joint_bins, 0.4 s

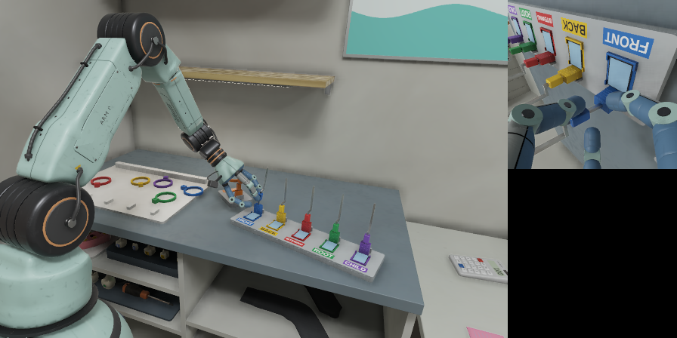R joints 4 27 107 -64 54 -4, 458 -216 70, 2 -74 -68, 67 52 -54, 31, tips 0 -17 147, 21 12 146, -25 14 146. Torso joints 236. Base. Camera -365 -470 487, 89 28 -35, 31 -95 4

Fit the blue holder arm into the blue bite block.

128 106 142 148 114 144 55 128 128 128 128 128 128 128 128 128 128 128 128 128
